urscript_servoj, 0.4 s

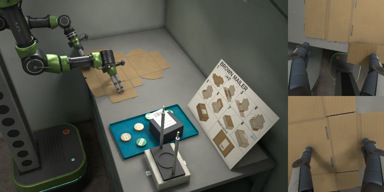R joints -3 -2 85 41 -71 78, 492 -135 819, 25 -2 -97, -1 -100 1, 126, tips 0 -72 147, 12 74 147, -12 74 147. L joints -5 -24 110 35 -68 82, 370 153 854, 30 10 -95, 4 -99 -10, 126, tips 0 93 135, 12 -74 147, -12 -74 147. Torso joints 751. Base. Camera 176 -1364 1814, 28 70 -66, 93 -37 0
servoj([-0.0543, -0.0416, 1.4847, 0.7117, -1.2423, 1.3695]) # right
rq_move(0) # right
set_thumb([0.000, -0.072, 0.147]) # right
set_index([0.012, 0.074, 0.147]) # right
set_middle([-0.012, 0.074, 0.147]) # right
servoj([-0.0913, -0.4194, 1.9137, 0.6121, -1.1938, 1.4337]) # left
rq_move(0) # left
set_thumb([0.000, 0.093, 0.135]) # left
set_index([0.012, -0.074, 0.147]) # left
set_middle([-0.012, -0.074, 0.147]) # left
set_torso([0.751])
set_base([0.000, 0.000, 0.0000])

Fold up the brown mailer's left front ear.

servoj([-0.0578, -0.0388, 1.4570, 0.7090, -1.2274, 1.3597]) # right
set_thumb([0.000, -0.076, 0.145]) # right
set_middle([-0.012, 0.068, 0.149]) # right
servoj([-0.1203, -0.3857, 1.9187, 0.5748, -1.2150, 1.4793]) # left
set_thumb([0.000, 0.068, 0.149]) # left
set_base([0.000, 0.000, 0.0007])
